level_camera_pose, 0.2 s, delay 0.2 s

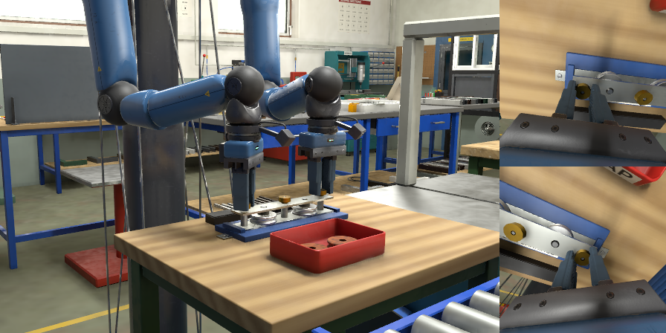R -10 248 1026, 0 100 0, -31 0 -95, 25. L 155 247 1152, 0 100 0, -82 0 -57, 26. Base. Camera 1191, 0 17 99, 100 0 0
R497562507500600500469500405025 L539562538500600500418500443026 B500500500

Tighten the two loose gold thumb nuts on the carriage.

R497562506500600500468500405040 L539562538500600500417500444039
